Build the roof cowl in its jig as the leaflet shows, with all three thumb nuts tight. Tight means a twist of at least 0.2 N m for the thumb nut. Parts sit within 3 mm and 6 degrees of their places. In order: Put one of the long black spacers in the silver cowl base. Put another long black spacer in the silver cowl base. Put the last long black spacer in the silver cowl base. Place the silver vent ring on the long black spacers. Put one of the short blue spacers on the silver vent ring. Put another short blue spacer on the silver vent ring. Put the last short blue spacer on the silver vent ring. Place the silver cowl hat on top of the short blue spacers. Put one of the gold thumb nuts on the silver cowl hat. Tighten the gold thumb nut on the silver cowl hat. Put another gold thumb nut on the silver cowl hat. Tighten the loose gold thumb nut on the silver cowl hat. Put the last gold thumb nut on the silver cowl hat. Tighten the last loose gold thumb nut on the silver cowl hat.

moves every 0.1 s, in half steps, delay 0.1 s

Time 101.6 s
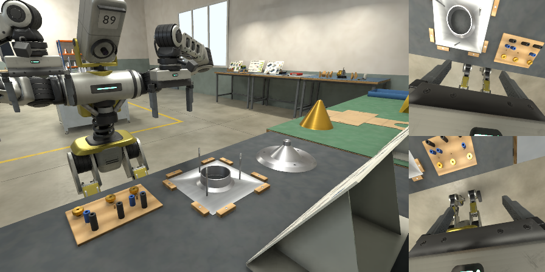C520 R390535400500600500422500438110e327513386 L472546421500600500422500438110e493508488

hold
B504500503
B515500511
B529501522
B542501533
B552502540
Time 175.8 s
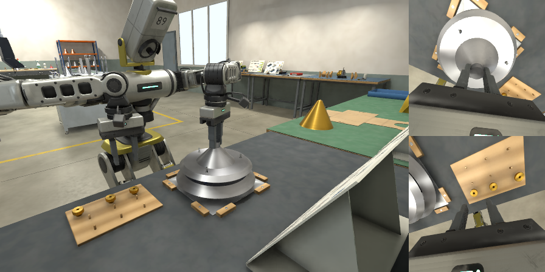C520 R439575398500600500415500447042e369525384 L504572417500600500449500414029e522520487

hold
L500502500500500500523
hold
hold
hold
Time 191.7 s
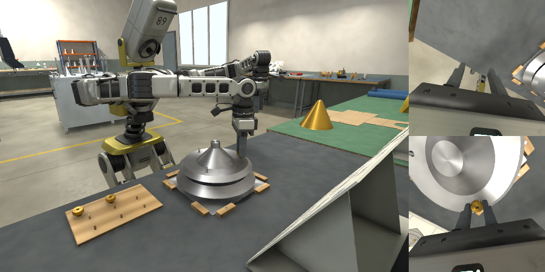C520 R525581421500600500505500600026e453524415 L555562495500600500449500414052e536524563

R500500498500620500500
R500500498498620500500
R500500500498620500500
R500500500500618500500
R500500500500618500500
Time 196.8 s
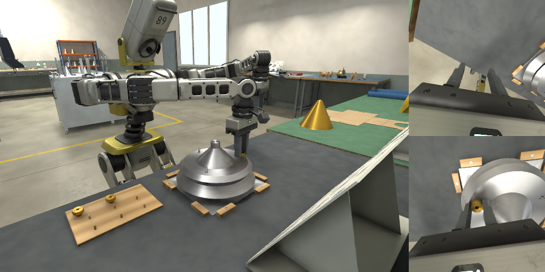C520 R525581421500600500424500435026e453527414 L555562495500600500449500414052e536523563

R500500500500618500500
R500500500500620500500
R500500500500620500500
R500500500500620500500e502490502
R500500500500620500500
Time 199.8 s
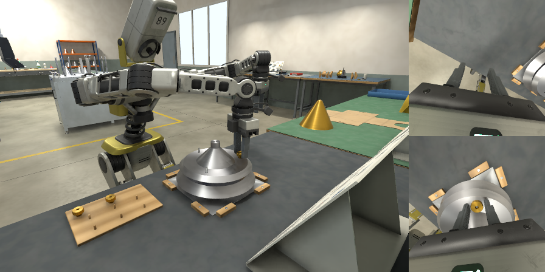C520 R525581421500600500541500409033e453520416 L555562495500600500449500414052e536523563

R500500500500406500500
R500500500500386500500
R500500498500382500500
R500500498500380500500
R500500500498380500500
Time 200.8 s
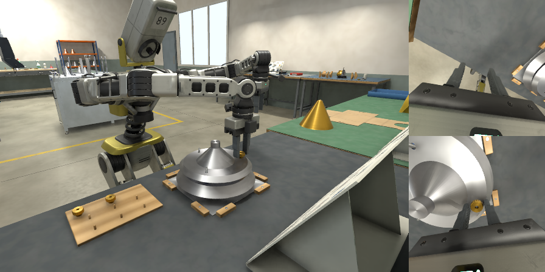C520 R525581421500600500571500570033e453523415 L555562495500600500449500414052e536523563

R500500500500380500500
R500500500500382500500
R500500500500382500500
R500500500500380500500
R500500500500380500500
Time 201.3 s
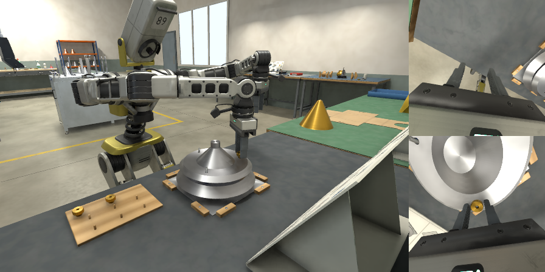C520 R525581421500600500469500595033e453525414 L555562495500600500449500414052e536523563

R500500500500380500500
R500500500500380500500
R500500500500382500500
R500500500500382500500
R500500500500380500500
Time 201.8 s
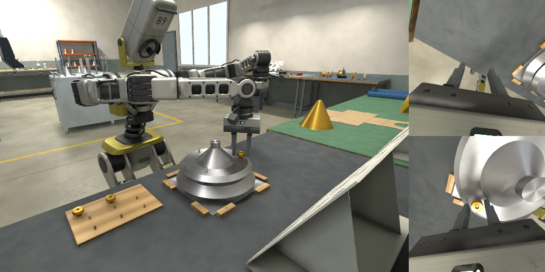C520 R525581421500600500400500502033e453526414 L555562495500600500449500414052e536523563

R500500500500380500500
R500500500500382500500
R500500502500390500467
R500500502498430500500
R500500500498474500500
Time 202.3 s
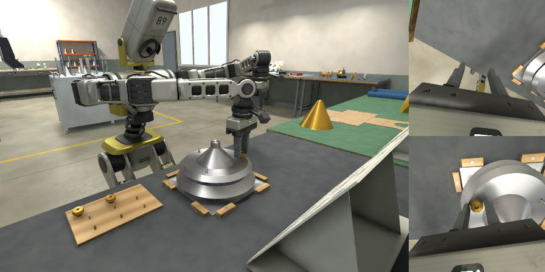C520 R525581421500600501443501418026e453527414 L555562495500600500449500414052e536523563

hold
R500500500500508502500
R500500500500550502500
R500500500500594500500
R500500500500616500500
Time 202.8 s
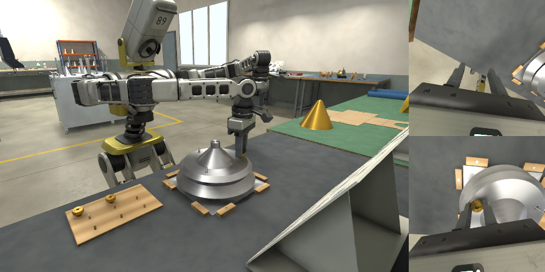C520 R525581421500600500440500420026e453527414 L555562495500600500449500414052e536523563

R500500500500620500500
R500500500500620500500
R500500500500618500500
R500500500500618500500
R500500500500620500500e502488502
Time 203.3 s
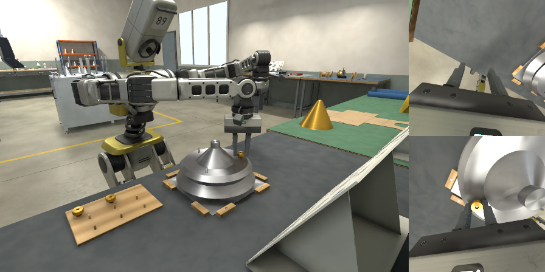C520 R525581421500600500404500528025e453526414 L555562495500600500449500414052e536523563

R502500500500620500500
R502500500500620500500
R502500500500620500500
R502500500500618500500
R502500500500618500500
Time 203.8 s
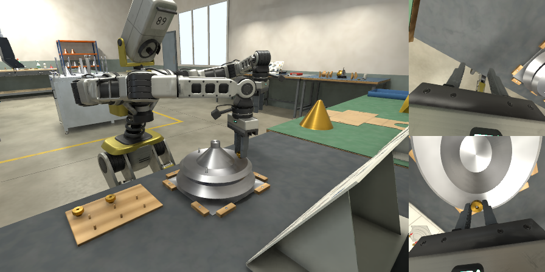C520 R525581421500600500473500596025e453524414 L554562495500600500449500414052e536524563

R502500500500620500500
R502500500500620500500
R502500500500620500500
R502500500500620500500
R500500500500620500500
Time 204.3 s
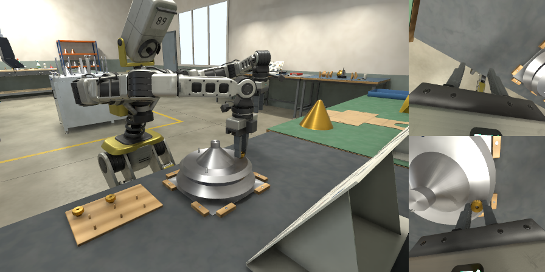C520 R525581421500600500574500567025e453523415 L555562495500600500449500414052e536523563

R500500498500620500500
R500500498500620500500
R500500498500618500500
R500500500500618500500
R500500500500620500500
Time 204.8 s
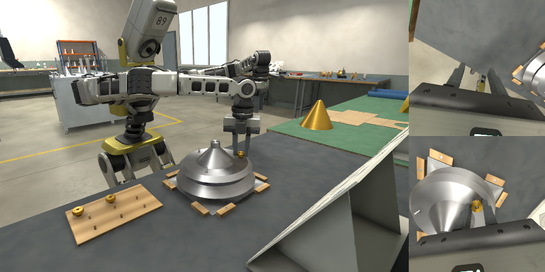C520 R525581421500600500593500463025e453522415 L555562495500600500449500414052e536523563

R500500500500612500500
R500500500500570500500
R500500500500526500500
hold
hold
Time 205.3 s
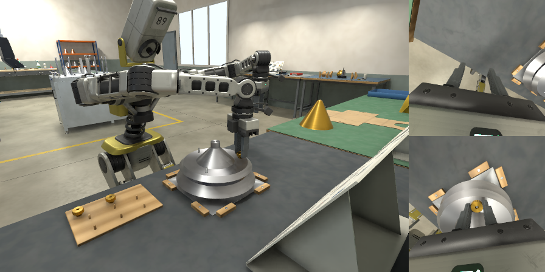C520 R525581421500600500541500409025e453521416 L555562495500600500449500414052e536523563

R500500500500498500514
R500500500500498500507
hold
hold
R500500500500494500500
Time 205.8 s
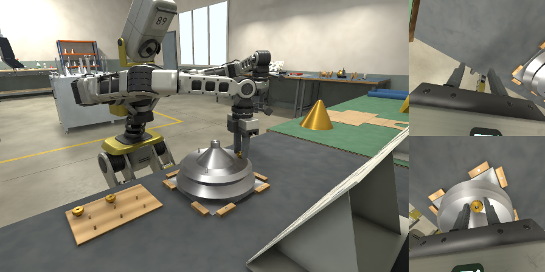C520 R525581421500600500542500409032e453521416 L555562495500600500449500414052e536523563

R500500500500454500500
R500500500500412500500
R500500498500394500500
R500500498500390500500
R500500500500388500500
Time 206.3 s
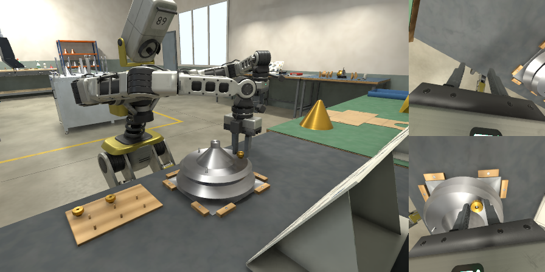C520 R525581421500600500582500443032e453522415 L555562495500600500449500414052e536523563

R500500500498388500500
R500500500498390500500
R500502500500390500500
R500500500500390500500
R500500500500390500500
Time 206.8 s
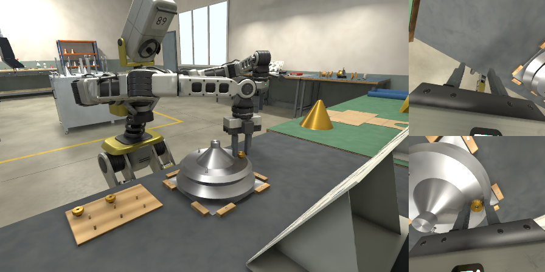C520 R525581421500600500591500542032e453523415 L555562495500600500449500414052e536523563

R500500500500388500500
R500500500500388500500
R500500500500390500500
R500500500500390500500
R500500500500388500500
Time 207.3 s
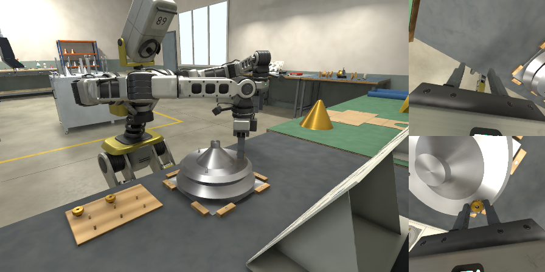C520 R525581421500600500510500600032e453525414 L555562495500600500449500414052e536523563

R500500500500388500500
R500500500500390500500
R500500500500390500500
R500500502500390500500
R500500502500388500500
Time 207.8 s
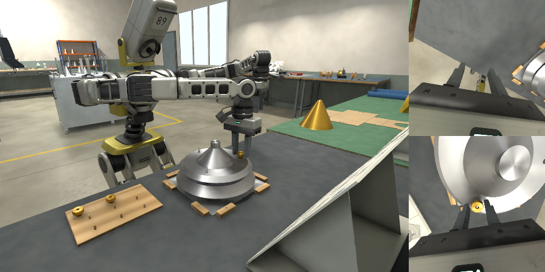C520 R525581421500600500413500550032e453526414 L555562495500600500449500414052e536523563

R500500500500388500500
R500500500500390500500
R500500500500390500500
R500500500500388500500
R500500500500388500500
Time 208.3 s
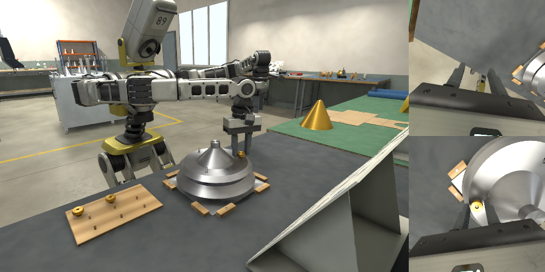C520 R525581421500600500408500460032e453527414 L555562495500600500449500414052e536523563

R500500500498398500467
R500500500498436500500
R500500500500476502500
hold
R500500500500508500500
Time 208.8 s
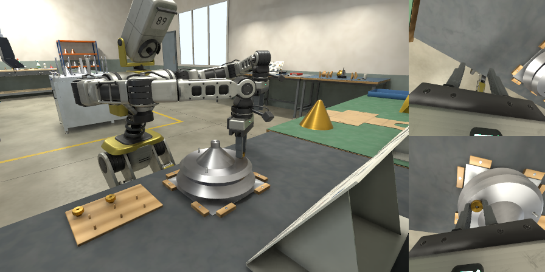C520 R525581421500600500456500410026e453527414 L555562495500600500449500414052e536523563

R500500500500548500500
R500500500500590500500
R500500500500610500500
R500500500500614500500e498490500
R500500500500614500500
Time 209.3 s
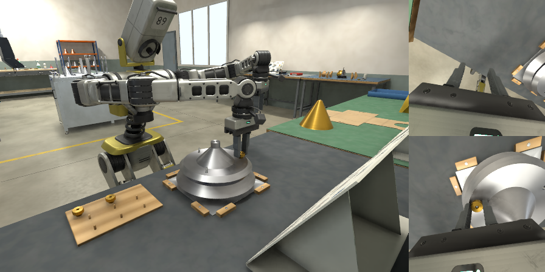C520 R525581421500600500415500447026e453527414 L555562495500600500449500414052e536523563

R500500500500614500500
R500500500500614500500
R500500500500612500500
R500500500500612500500
R500500500500614500500
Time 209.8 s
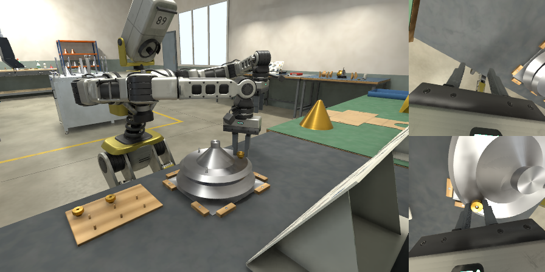C520 R525581421500600500412500548026e453525414 L555562495500600500449500414052e536523563

R500500500500614500500
R500500500500614500500
R500500500500614500500
R500500500500614500500
R500500500500614500500
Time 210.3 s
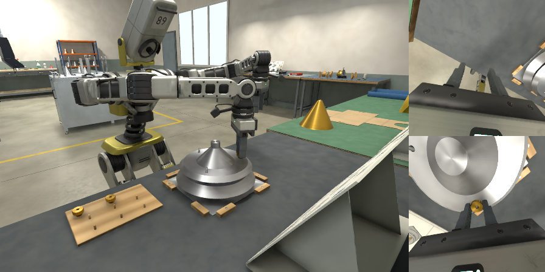C520 R525581421500600500499500600026e453525414 L555562495500600500449500414052e536523563

R500500500500614500500
R500500500500614500500
R500500500500614500500
R500500500500612500500
R500500500500612500500
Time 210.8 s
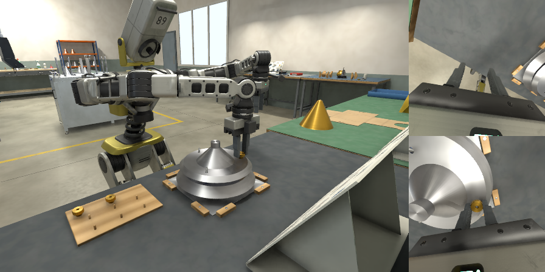C520 R525581421500600500592500540026e453523415 L555562495500600500449500414052e536523563

R500500500500614500500
R500500500500608500500e502490504
R500500500500568500500
R500500500500526500500
hold
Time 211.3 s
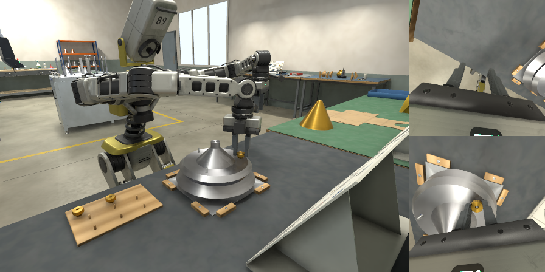C520 R525581421500600500592500461025e453522415 L555562495500600500449500414052e536523563

hold
R500500500500502500514
R500500498500500500510
R500500500500500500500
hold
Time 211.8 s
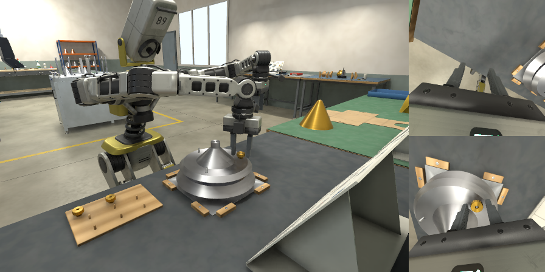C520 R525581421500600500592500460035e453522415 L555562495500600500449500414052e536523563

hold
hold
R500478500
R498454498
R490428497500494500500
R475416491500486500500
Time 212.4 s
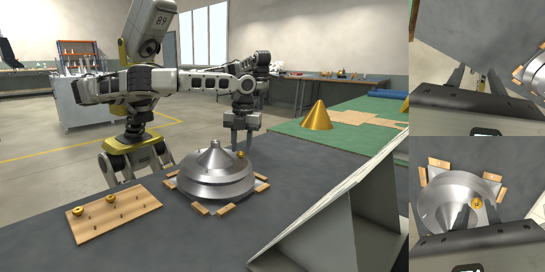C520 R525577421500600500591500460035e453519416 L555562495500600500449500414052e536523563

R444436481500470500500
R417466472500456502507
R403488466502450502500
R399498466502446500500
R397508466500444500500
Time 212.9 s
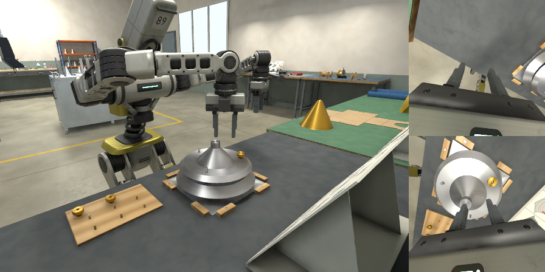C520 R508563416500600500599500489042e438510402 L555562495500600500449500414052e536523563

R399514466500444502500
R401522466502446502500
R403530466502446502500
R403536468500444502500e406522465
R405540469500444502500e407522473
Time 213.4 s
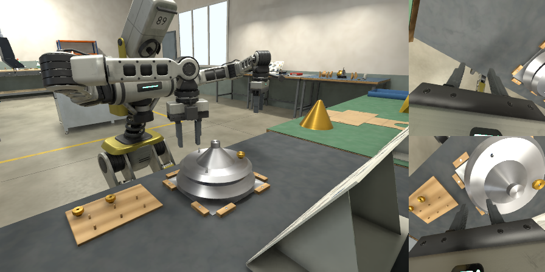C520 R481567407501600500592499539042e412513386 L555562495500600500449500414052e536523563

R407540469500446502500e406528479
R407540469500448502500e405528487
R405540469500446500500
R407538469502446500500
R407538469502446502500
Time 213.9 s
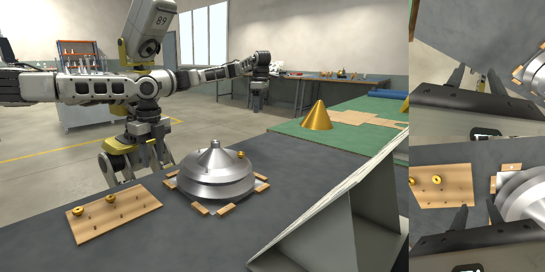C520 R455578399501600499561500580042e385520382 L555562495500600500449500414052e536523563

R407540469500446502500
R409544469500448500500
R417546472500452500500
R444546481498468502500
R473542491500484502500
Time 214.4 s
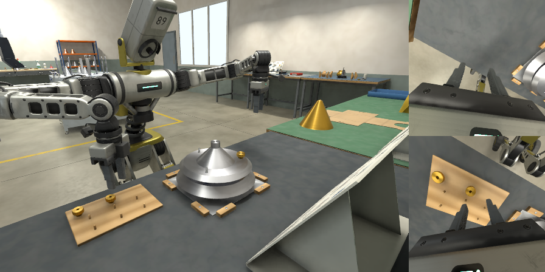C520 R431589391501600500516500599042e359529388 L555562495500600500449500414052e536523563

R492524497500494500500
R498508498500498500500
hold
hold
R500510500
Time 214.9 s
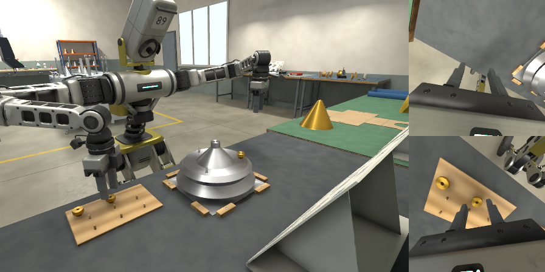C520 R427595389500600500509500600042e356531389 L555562495500600500449500414052e536523563

R498520500
R498524500
R500522500
R500514500
hold
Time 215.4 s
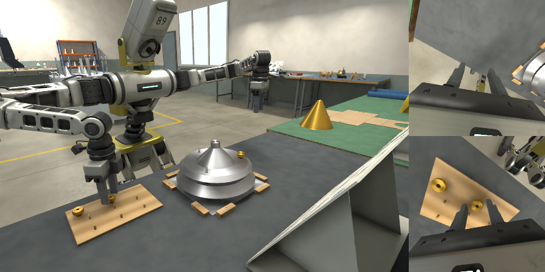C520 R427600389500600500509500600042e356532389 L555562495500600500449500414052e536523563

hold
R500500500500500500460
R500500500500500500460
R500500500500500500469
hold
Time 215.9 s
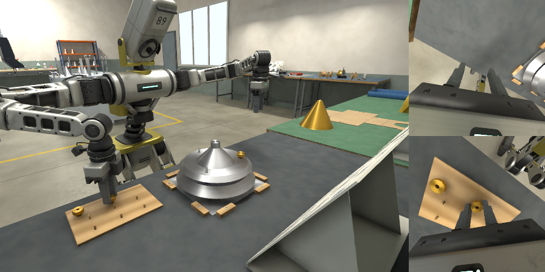C520 R427601389500600500509500600026e356532389 L555562495500600500449500414052e536523563

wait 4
R500478500
R504454500500496500500
R515432510500478500500
R528424521500456500500e527476489
R541440531500436500500e540470483
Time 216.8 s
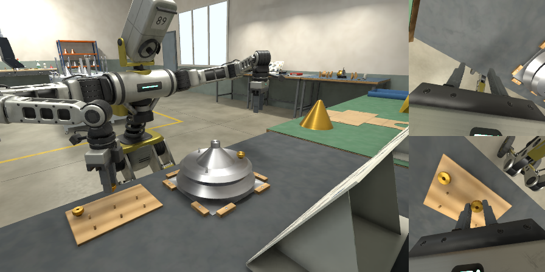C520 R430587392500600500492500600026e358529388 L555562495500600500449500414052e536523563

R548464534500422500500
R552480536500416500500
R554484539500414500500
R554486539500414500500
R552486536500416500500e568478490
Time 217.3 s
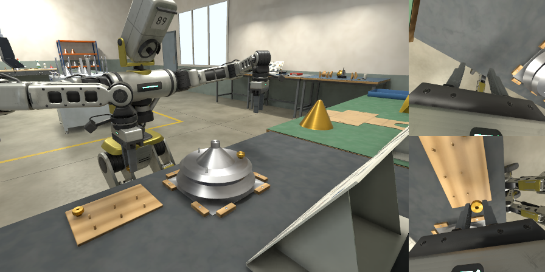C520 R444581401500600500424500565026e375524383 L555562495500600500449500414052e536523563

R552486536502416500500
R552484538502416500500
R552484538500416498500
R552484538500414498500
R552486538500414500500
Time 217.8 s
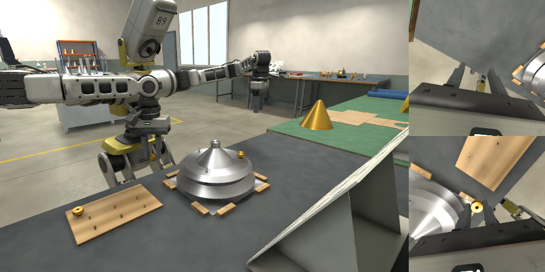C520 R458576411500600500400500491026e393520382 L555562495500600500449500414052e536523563

R554486537500416500500e568488508
R554484537500416500500e565486512
R552484538500416500500
R552486538500414500500
R552484536500414498500
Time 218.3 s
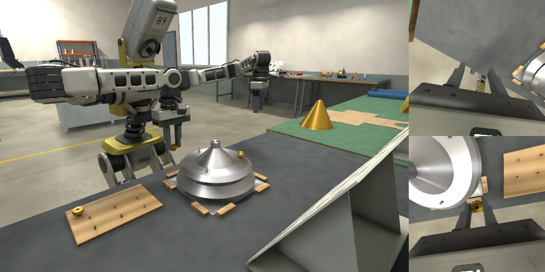C520 R472573421499600500431500428026e408518384 L555562495500600500449500414052e536523563

R552484536500416498500
R554486539500416500500
R552488538500416500500e559496529
R548490536500418500500e551496528
R539500527500436500500e540502523
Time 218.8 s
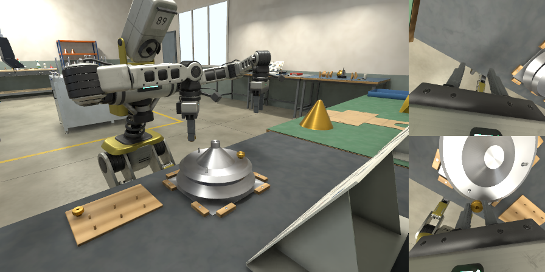C520 R486569431500600500503500400026e425518390 L555562495500600500449500414052e536523563

R526512517500460500500
R513510508500480498500
hold
hold
hold
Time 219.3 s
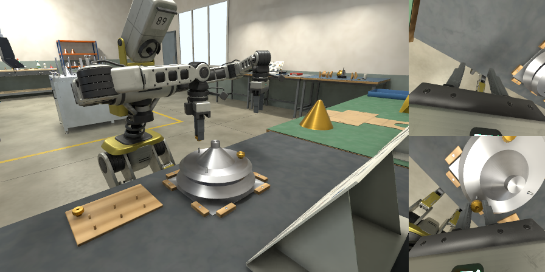C520 R491570434500600500530500405026e431519394 L555562495500600500449500414052e536524563

hold
R498516500
R498530500
R498532500
R500524500
R500520500
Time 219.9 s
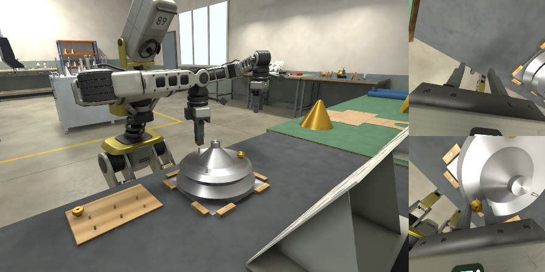C520 R490576434500600500529500404026e431522393 L555562495500600500449500414052e536524563

R500520500
R500518500
R500518500
hold
R500504500
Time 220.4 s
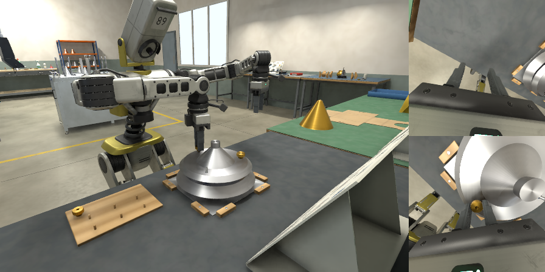C520 R491581434500600500529500404026e431524393 L555562495500600500449500414052e536524563

hold
hold
R500504500500548500500
R500504500500596500500
R500504500500614500500
R500504500500616500500e502492502
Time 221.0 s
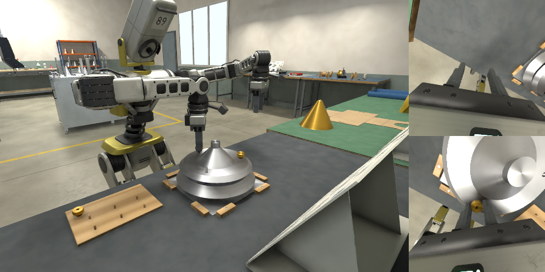C520 R491581434500600500485500401026e431524393 L555562495500600500449500414052e536524563

R500504500502618500500
R500504500502618500500
R500504502500618500500e500488502
R500504502500618500500
R500504502500618500500
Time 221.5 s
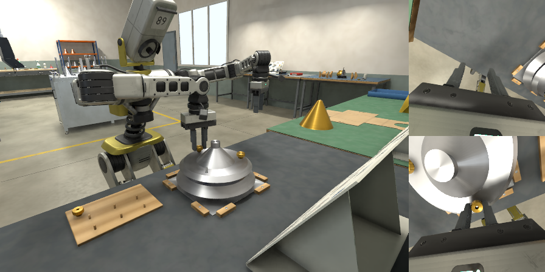C520 R490581434500600500405500467026e431521393 L554562495500600500449500414052e536523563

R500504502500616500500
R502504502500616500500e500488502
R502504502500618500500
R502504502500618498500
R502504500500618498500
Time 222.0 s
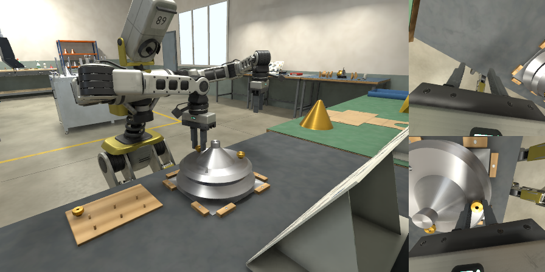C520 R490581434500600500427500568026e431518394 L554562495500600500449500414052e536523563

R502504500500618500500e500484504
R502504500500616500500
R502504500500616500500
R502504500500618500500
R502504500500618500500
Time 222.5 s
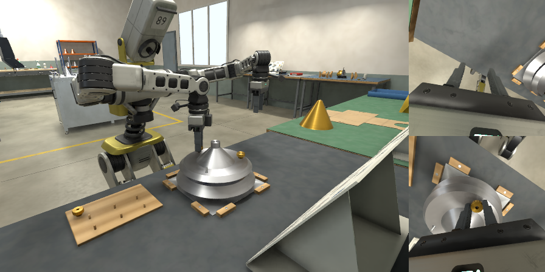C520 R490581434500600500526500597026e431515395 L554562495500600500449500414052e536523563

R502504500500618500500e501480508
R502504500500618500500
R502504498498618500500
R502504498500618500500
R502504498500618500500
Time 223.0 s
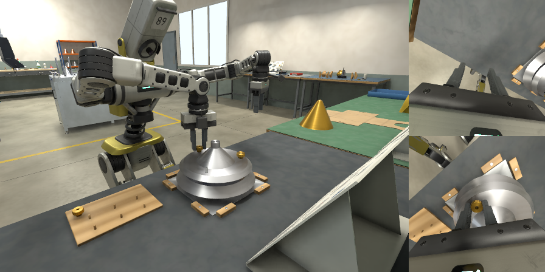C520 R490581434500600500599500511026e431509397 L554562495500600500449500414052e536524563

R500504498500616500500
R500504498500608500500
R500504498500570500500
hold
hold
